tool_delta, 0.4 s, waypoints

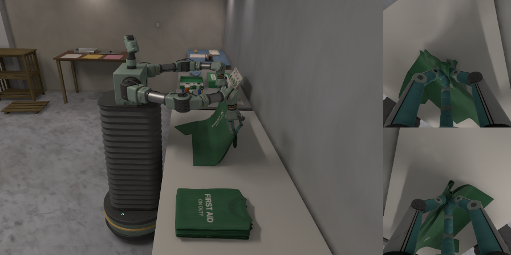R 274 749 1468, 17 99 0, -99 17 -1, 2, tips 0 -10 146, 5 6 144, -6 7 144. L 268 749 2097, 17 98 0, 98 -17 1, 2, tips 0 10 146, 6 -7 145, -5 -7 145. Base. Camera 983, 1 44 90, 100 -2 0

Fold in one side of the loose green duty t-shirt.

R500493459500500500498t500516491i495494497m504493497 L500508459500500500498t500484491i495507497m505507496 B500500500
